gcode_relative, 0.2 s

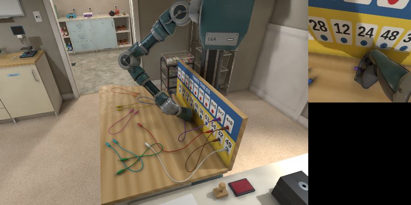R 77 -129 3, -48 -16 -86, -31 95 0, 1, tips 19 34 106, 19 55 107, 7 44 67, -9 40 59, -21 39 54. Base. Camera 963 -49 689, -80 -24 -55, -26 96 -4

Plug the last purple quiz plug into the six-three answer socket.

G91 G1 X0.6 Y-0.1 Z0.8 A0.0 B0.0 C0.0 S0.0
M100 (middle) 0.0 0.0 -1.9
M100 (ring) 0.1 1.0 -1.7
M100 (little) 0.0 0.5 -1.3
